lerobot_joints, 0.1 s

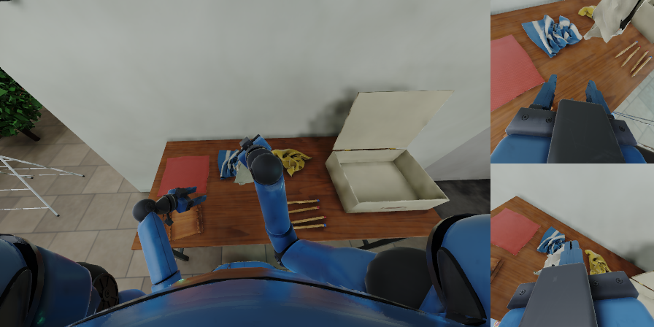R joints -32 14 142 -18 -96 -26, 515 -26 444, 86 17 -48, 42 -76 49, 2. L joints 24 -14 126 48 -89 -56, 438 192 207, 54 -57 -62, -69 -72 6, 59. Torso joints 756. Base. Camera 104 -3 874, 60 -3 -80, -4 -100 0
{"right_j1.pos": -32.0, "right_j2.pos": 14.1, "right_j3.pos": 141.9, "right_j4.pos": -18.5, "right_j5.pos": -96.3, "right_j6.pos": -25.5, "right_grip.pos": 3, "left_j1.pos": 23.6, "left_j2.pos": -13.7, "left_j3.pos": 125.8, "left_j4.pos": 47.7, "left_j5.pos": -88.9, "left_j6.pos": -56.2, "left_grip.pos": 62, "t1.pos": 756.5, "forward.pos": 0.0, "left.pos": 0.0, "turn_left.pos": 0.0}

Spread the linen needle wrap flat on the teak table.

{"right_j1.pos": -25.7, "right_j2.pos": 13.4, "right_j3.pos": 143.2, "right_j4.pos": -4.6, "right_j5.pos": -95.8, "right_j6.pos": -29.2, "right_grip.pos": 0, "left_j1.pos": 25.0, "left_j2.pos": -14.9, "left_j3.pos": 124.3, "left_j4.pos": 54.8, "left_j5.pos": -86.3, "left_j6.pos": -60.8, "left_grip.pos": 62, "t1.pos": 756.5, "forward.pos": 0.2, "left.pos": -0.1, "turn_left.pos": 0.0}
